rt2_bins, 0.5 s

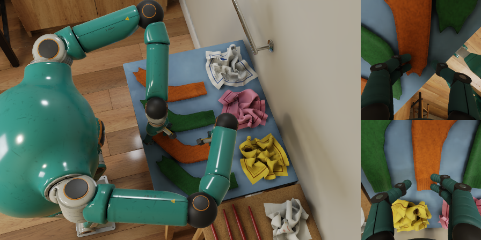R 550 -105 812, 0 1 -100, 0 100 1, 39, tips 0 -28 145, 12 27 146, -12 27 146. L 359 7 788, 1 -1 -100, -85 -52 0, 40, tips 0 29 145, 12 -27 146, -12 -28 146. Base. Camera 228 -532 2180, 15 38 -91, 96 -27 5

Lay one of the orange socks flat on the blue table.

0 128 128 116 128 128 128 176 128 128 128 128 128 128 128 128 128 128 128 125 128 128 128 174 128 128 128 128 128 128 128 128 128 128 128 128
